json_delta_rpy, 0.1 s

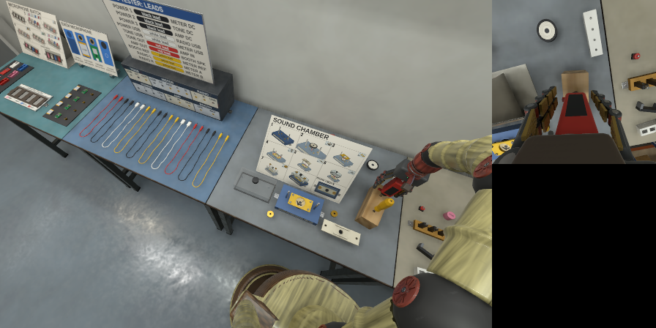R 669 -31 126, 0 0 -100, 3 -100 0, 75. Base. Camera 33 231 987, 37 29 -88, 61 -79 0

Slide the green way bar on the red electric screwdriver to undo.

{"arm": {"position": {"x": -0.2, "y": -3.8, "z": -1.9}}}
